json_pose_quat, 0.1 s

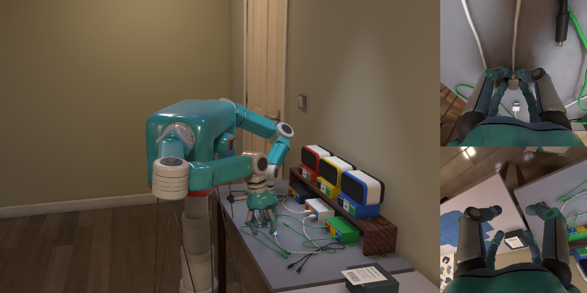R 348 -332 215, 16 2 -99, 62 78 12, 55, tips 0 -34 123, 34 0 123, 0 34 123, -34 0 123. L 278 138 12, 4 -10 -99, 42 90 -7, 20, tips 0 11 122, 11 0 122, 0 -22 123, -21 0 123. Base. Camera 570 -1514 816, -28 92 -27, 96 29 -1
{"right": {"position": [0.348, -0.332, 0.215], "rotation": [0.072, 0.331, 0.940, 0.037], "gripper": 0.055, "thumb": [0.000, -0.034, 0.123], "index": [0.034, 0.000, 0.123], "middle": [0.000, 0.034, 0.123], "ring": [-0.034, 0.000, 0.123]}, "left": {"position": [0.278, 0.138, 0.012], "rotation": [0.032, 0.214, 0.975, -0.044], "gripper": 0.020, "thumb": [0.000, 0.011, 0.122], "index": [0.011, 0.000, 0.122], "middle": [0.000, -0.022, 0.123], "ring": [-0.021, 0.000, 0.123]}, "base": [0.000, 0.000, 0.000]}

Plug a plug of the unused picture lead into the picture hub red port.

{"right": {"thumb": [0.000, -0.035, 0.123], "middle": [0.000, 0.035, 0.123]}, "left": {"position": [0.279, 0.139, 0.010], "rotation": [0.033, 0.214, 0.975, -0.045], "gripper": 0.000, "thumb": [0.000, -0.012, 0.106], "index": [-0.020, 0.000, 0.097], "middle": [0.000, 0.013, 0.100], "ring": [0.015, 0.000, 0.098]}}
